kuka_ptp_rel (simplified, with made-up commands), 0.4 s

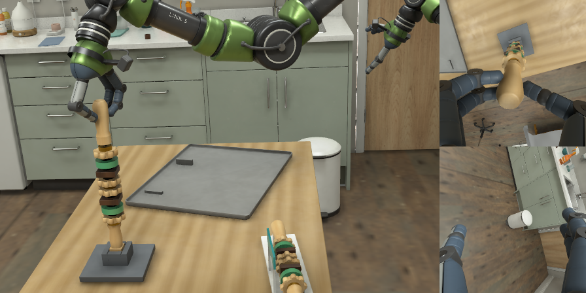R joints 6 -15 135 19 -97 30, 496 -230 240, 83 -12 -54, 38 -58 72, 126, tips 0 -75 146, 12 74 147, -12 74 147. L joints 66 48 70 -24 -89 -142, 318 851 322, 3 -4 -100, -35 94 -5, 21, tips 0 19 129, 12 -20 130, -12 -18 130. Torso joints 753. Base. Camera -695 1393 675, 72 -59 -35, -65 -76 -6

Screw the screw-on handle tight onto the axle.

R: PTP_REL {A1 -0.02, A2 0.08, A3 -0.09, A4 -0.01, A5 -0.01, A6 0.02}
L: PTP_REL {A1 0.93, A2 -0.90, A3 1.67, A4 6.58, A5 2.37, A6 -9.67}
L: GRIP(28.0)
L: SET_thumb({thumb_x 0.0, thumb_y 9.0, thumb_z 3.6})
L: SET_index({index_x 0.0, index_y -9.9, index_z 2.3})
L: SET_middle({middle_x 0.0, middle_y -8.9, middle_z 2.9})
